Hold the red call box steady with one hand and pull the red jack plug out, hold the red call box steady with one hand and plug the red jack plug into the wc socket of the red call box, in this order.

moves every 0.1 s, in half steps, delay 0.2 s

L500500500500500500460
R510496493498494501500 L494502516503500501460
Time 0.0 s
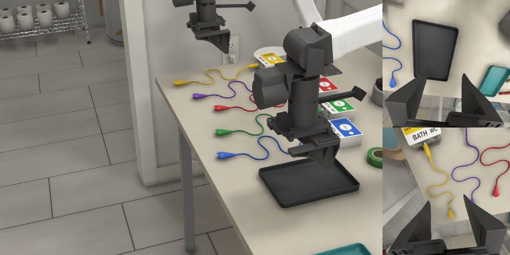C532 R517654605503600500530500405075 L562656463502600501530500405075

R524488480495484503500 L484504543506500504460
R541480470491472504500 L477506568509502505480
R554476464488464508500 L473506585511502506500
R560474463486462509500 L476506595513502505500
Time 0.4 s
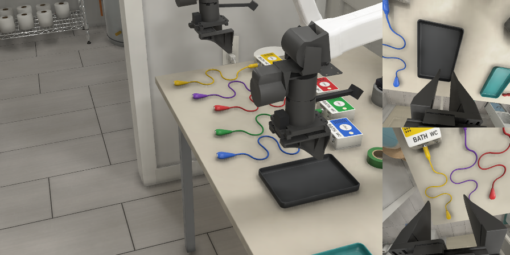C532 R520653602502600498537498407075 L559656468500600503530503405024

R562474462488460508500 L478508601515502504500
R564478466487460506500 L484510602516502501500
R568486471487460506500 L490510602516502501500
R569492477485462507500 L497512603515502500500
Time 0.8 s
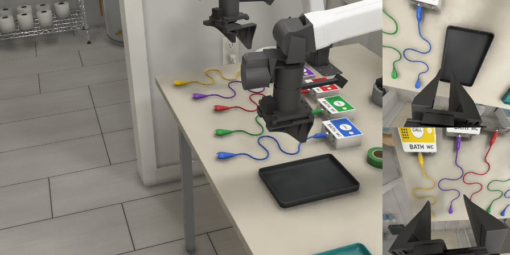C532 R534647594498599489563492423075 L554657490496599514528515405024

R565496479486460509500 L503512602516502497500
R564498481486460509500 L507506600516504497500
R567502482488460508500 L509504600516504497500
R566506485488460508500 L513504600516504497500
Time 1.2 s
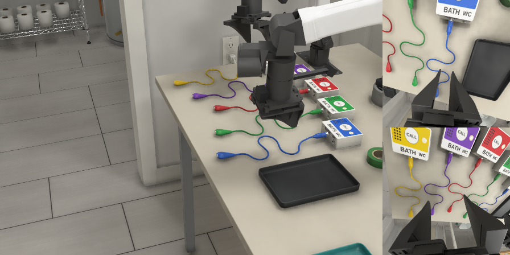C532 R547646590498598479582490443075 L554659510497597525526525407024

R563510488486460509500 L518504595515504495500
R563514493485460507500 L524504595515504493500
R562518495485460507500 L529504595514504491500
R562522495485460507500 L534506597515504491500
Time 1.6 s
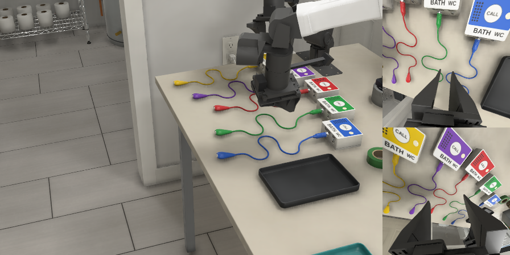C532 R560648587500595470594490468075 L556659529499594535524534409024

R564524495486460509500 L538508601515504489500
R562528495486462509500 L543508597513506490500
R561534498485460507500 L547508591512506488500
R559542499485460507500 L550512583512506488500
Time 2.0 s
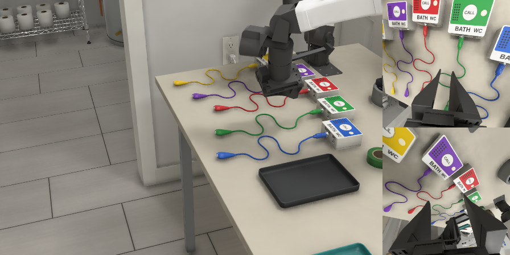C532 R570652586504593463599493492075 L562659546505590543524541412024

R556550496485460507500 L551520580510506489500
R548556495487466506500 L545530569508504489500
R536556497491478504500 L534536550505502491500
R521542497495486503500 L522530527502502495500
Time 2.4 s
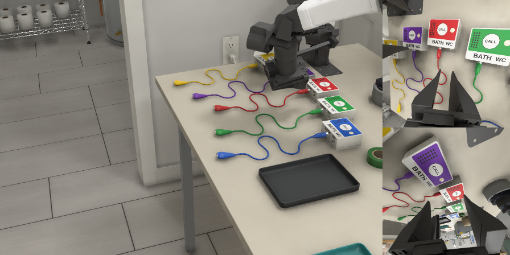C532 R583662586511589455598498521075 L572663564513585550523547415024

R510520498 L510516511
R504506498
hold
hold
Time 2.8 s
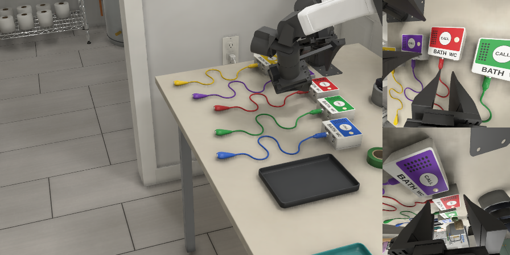C532 R585667585513588454596500527075 L574666568515585551523547415024

R501500502498498501500 L504504514504500498500
R499498503495494504500 L506506528510498498500
R500502500495494504500 L507514534510498498500
R502512495 L508526527
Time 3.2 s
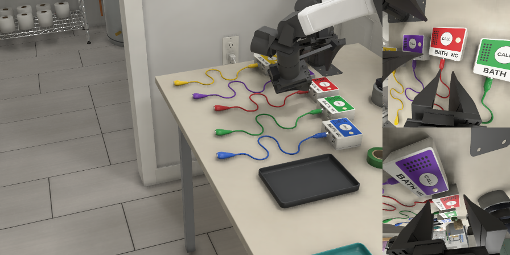C532 R585667586512587452596502528075 L575666570515583553524549416024

R501514493 L506524517
R502510495 L505514506
hold
hold
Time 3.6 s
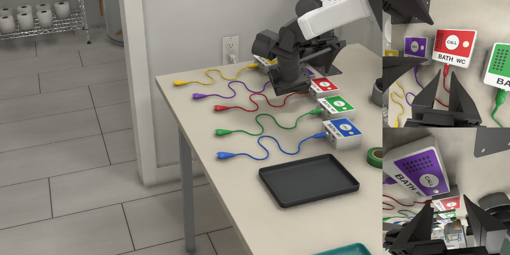C532 R585669584512587452596503529075 L575670574515582555525551418024

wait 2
R500504496501498502500 L505502502
R501512488 L506512508
R503522483 L507524515
R505526482 L507532519
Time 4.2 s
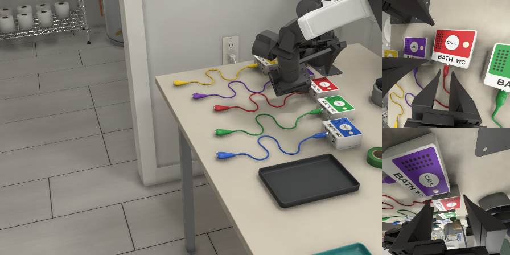C532 R586669583512587452595504530075 L576670574515582555525551418024

R504522485 L504534518
R502514490 L503524512
hold
L503506501
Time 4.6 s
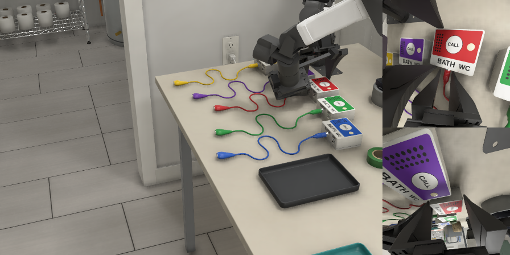C532 R586673580512587452595504530075 L576675578515582556525551418024

R503502501502500499460 L502506499499500498476
R503502501502500499460
R500502500500500500460
R500502500500500500490
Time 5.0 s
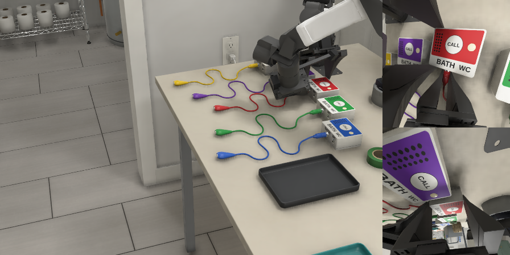C532 R586673580512587452595503530070 L576676577516582556525551418012

R502502499500500500490
R500502500500500500490
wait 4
R513516518511498490500 L452502496501492513500
R524530537521496479500 L403498490505486524500
R535538552530494470500 L362492483506484537500
R547542568537492461500 L327484475509482547500
R564544581541492455500 L304478468507470552500
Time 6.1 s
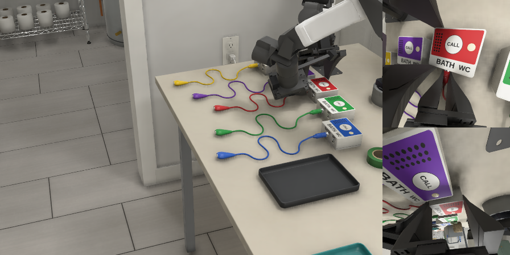C532 R585674580513587453595502530070 L573676576514582556525552418012

R583546594545492450500 L292472466506462555500
R601548603548492447500 L302470473508470560500
R610548608547492445500 L307470479509478566500
L308470477507470563500
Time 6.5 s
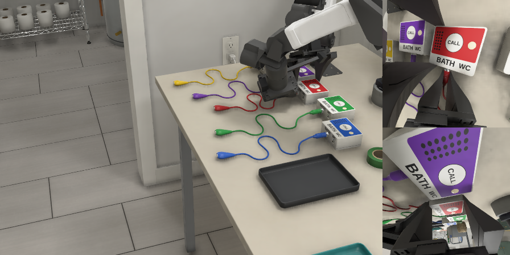C532 R579674578513587453595502530070 L565676573513582556525552418012

L316472475506460557500
L355472486508474551500
L435480506504500533500
L475490514500502515500
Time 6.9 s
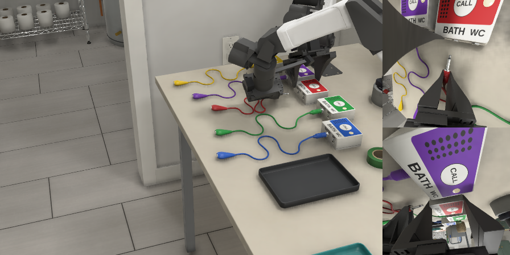C532 R580674578516587454595500533070 L545674568490581558525558423012

L485500505498490501500
R594544597542500458500 L522510514497500495500
R587544592539500466500 L564514528498518490500
R576548588539502471500 L581518526497514479500
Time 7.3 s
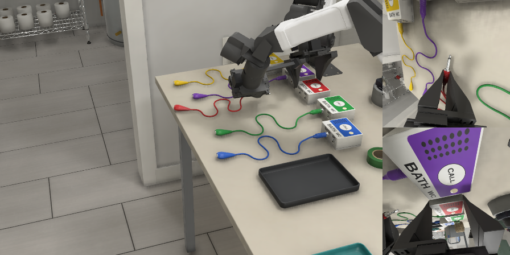C532 R580674578516587454594500533070 L541672569485580558523560423012

R566546584537504474500 L574512516496502473500
R557544579534506478500 L561506509499502478500
R549544577533506480500 L560500514500512485500
R544544575534506482500 L549498515
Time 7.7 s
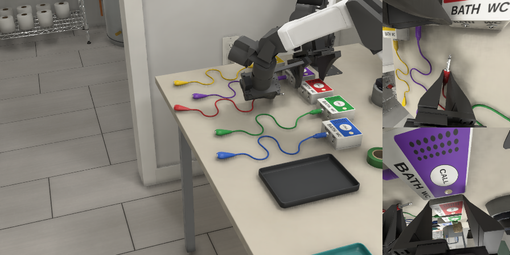C532 R583674579515587453594502534070 L553676572498582557526555421012

hold
hold
R538546573
hold
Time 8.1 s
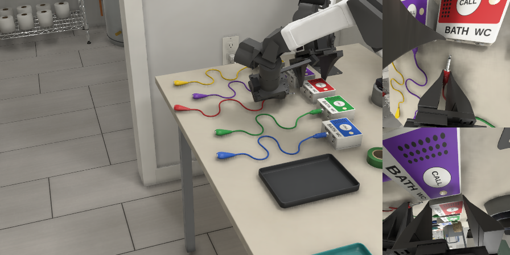C532 R584674579514587452595503533070 L560676574505582557524554419012

R538544573534504482500 L509494496501502497500
R537544571533506489500 L524490476499508489500
R535544570529508495500 L540486457500512482500
L543488451500510485500
R532546569 L537492461
